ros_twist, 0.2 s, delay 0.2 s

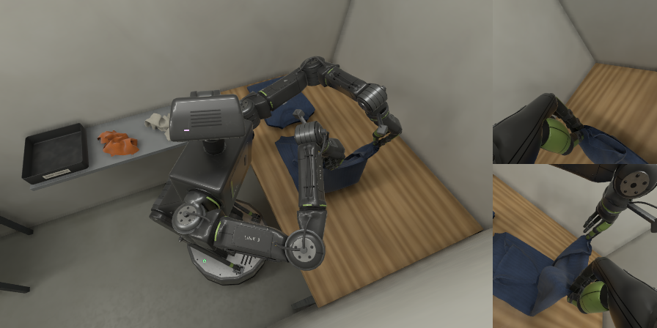R 357 141 310, 0 0 -100, 79 61 0, 0, tips 13 40 125, 16 56 125, 3 53 126, -13 48 122, -28 49 109. L 532 283 308, -1 0 -100, -96 -29 1, 0, tips 15 -35 124, 21 -49 125, 7 -47 126, -13 -47 122, -28 -49 109. Base. Camera 272 -397 1042, -18 50 -84, 94 34 -1

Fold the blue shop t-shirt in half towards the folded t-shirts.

right_twist: {linear: {x: 0.021, y: -0.045, z: -0.001}, angular: {x: 0.00, y: 0.00, z: -0.11}}
right_gripper: {position: 0.000}
right_thumb: {thumb_x: 0.000, thumb_y: 0.000, thumb_z: 0.000}
right_index: {index_x: 0.000, index_y: 0.000, index_z: 0.000}
right_middle: {middle_x: 0.000, middle_y: 0.000, middle_z: 0.000}
right_ring: {ring_x: 0.000, ring_y: 0.000, ring_z: 0.000}
right_little: {little_x: 0.000, little_y: 0.000, little_z: 0.000}
left_twist: {linear: {x: 0.032, y: -0.063, z: 0.001}, angular: {x: -0.01, y: 0.02, z: -0.09}}
left_gripper: {position: 0.000}
left_thumb: {thumb_x: 0.000, thumb_y: 0.000, thumb_z: 0.000}
left_index: {index_x: 0.000, index_y: 0.000, index_z: 0.000}
left_middle: {middle_x: 0.000, middle_y: 0.000, middle_z: 0.000}
left_ring: {ring_x: 0.000, ring_y: 0.000, ring_z: 0.000}
left_little: {little_x: 0.000, little_y: 0.000, little_z: 0.000}
cmd_vel: {linear: {x: -0.005, y: 0.005}, angular: {z: 0.10}}
